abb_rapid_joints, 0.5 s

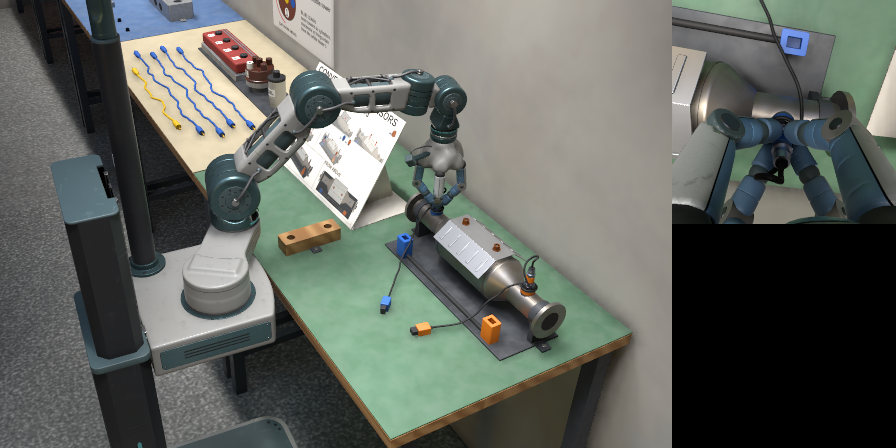R joints -58 70 36 65 0 79 -71, 610 49 139, 0 0 -100, 51 86 0, 14, tips 0 -16 157, 13 0 156, 0 18 158, -16 0 157. Torso joints 579. Base. Camera -210 -1246 1118, 33 75 -57, 92 -40 0
MoveAbsJ [-58.4,69.7,36.5,64.6,0.3,79.1,-70.5], vmax, fine, tool0;
g_MoveTo 14.4;
Set_thumb [0.0,-15.6,156.9];
Set_index [13.4,0.0,156.3];
Set_middle [0.0,17.8,157.6];
Set_ring [-16.3,0.0,157.1];
Set_torso [579.4];
Set_base [0.0,0.0,0.0];

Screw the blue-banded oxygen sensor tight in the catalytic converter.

MoveAbsJ [-59.5,71.1,37.2,63.0,-0.2,79.9,-13.7], vmax, fine, tool0;
g_MoveTo 0.0;
Set_thumb [0.0,14.5,135.7];
Set_index [-26.7,0.0,121.2];
Set_middle [0.0,-27.6,120.5];
Set_ring [27.8,0.0,120.0];
Set_torso [577.8];
Set_base [0.1,0.0,0.0];
